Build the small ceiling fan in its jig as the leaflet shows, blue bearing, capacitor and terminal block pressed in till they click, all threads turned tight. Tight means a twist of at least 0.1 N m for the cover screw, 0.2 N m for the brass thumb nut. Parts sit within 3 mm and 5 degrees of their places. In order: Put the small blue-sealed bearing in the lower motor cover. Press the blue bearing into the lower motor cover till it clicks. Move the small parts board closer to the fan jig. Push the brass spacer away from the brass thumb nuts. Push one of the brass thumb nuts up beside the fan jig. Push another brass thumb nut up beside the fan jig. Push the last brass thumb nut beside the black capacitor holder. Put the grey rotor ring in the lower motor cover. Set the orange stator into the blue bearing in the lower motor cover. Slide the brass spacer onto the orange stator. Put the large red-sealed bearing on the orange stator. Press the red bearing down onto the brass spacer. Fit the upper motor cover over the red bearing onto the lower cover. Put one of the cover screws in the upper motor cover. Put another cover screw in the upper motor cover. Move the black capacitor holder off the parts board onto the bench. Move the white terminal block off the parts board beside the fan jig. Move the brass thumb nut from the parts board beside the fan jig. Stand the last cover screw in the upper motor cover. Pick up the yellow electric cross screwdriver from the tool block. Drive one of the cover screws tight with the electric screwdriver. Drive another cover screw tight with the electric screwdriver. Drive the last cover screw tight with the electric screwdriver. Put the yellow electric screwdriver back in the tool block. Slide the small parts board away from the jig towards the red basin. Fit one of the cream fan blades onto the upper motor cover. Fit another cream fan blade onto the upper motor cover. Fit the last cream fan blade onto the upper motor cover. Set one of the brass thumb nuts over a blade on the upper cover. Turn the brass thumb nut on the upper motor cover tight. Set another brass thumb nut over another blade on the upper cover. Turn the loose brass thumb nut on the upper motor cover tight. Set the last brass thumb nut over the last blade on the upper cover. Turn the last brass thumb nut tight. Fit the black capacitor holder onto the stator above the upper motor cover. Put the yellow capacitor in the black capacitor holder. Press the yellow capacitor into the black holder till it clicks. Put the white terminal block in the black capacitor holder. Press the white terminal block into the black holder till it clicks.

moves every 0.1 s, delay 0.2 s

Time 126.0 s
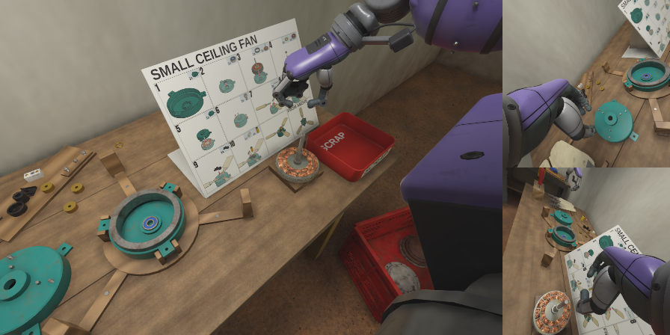C550 R523579351496600500400496497014t517525606i518566607m506543574r490540566e598524302 L388569266502600496516496401029t515475624i523432626m506432625r490460566e386536174 E460549

R507521499 L473481465502515501500
R503509500 L481486474502511501500
L487490483501508500500
L493496492500504500500
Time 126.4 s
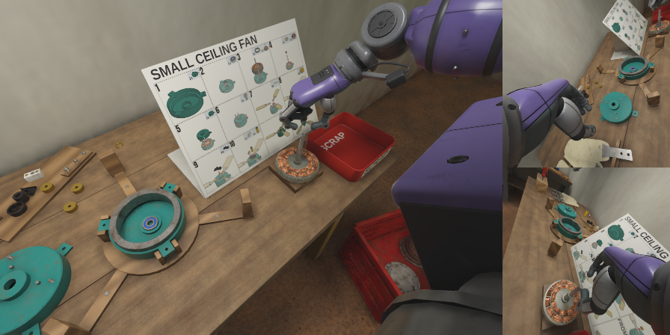C550 R526591350496600500400496497015t517525606i517568608m506543575r490540567e599524301 L376561251500600499495499400029t515475624i523432626m506432625r490460566e391533160 E460549

L498499498
hold
hold
hold
hold
